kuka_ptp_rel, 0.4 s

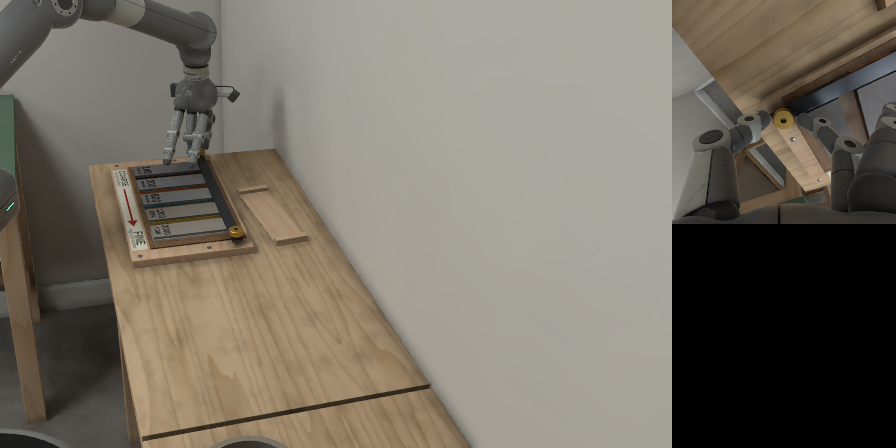R joints -69 56 -15 61 -8 75 132, 402 623 57, 1 0 -100, -15 -99 0, 36, tips 0 -31 175, 30 124 157, 0 28 178, -30 124 158. Torso joints 750. Base. Camera 871 -1307 911, -6 88 -47, 100 9 4

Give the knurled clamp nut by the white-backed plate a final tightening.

PTP_REL {A1 2.07, A2 -9.29, A3 2.01, A4 11.40, A5 0.24, A6 -7.69, A7 -9.51}
GRIP(37.8)
SET_middle({middle_x 0.0, middle_y 1.4, middle_z 0.1})
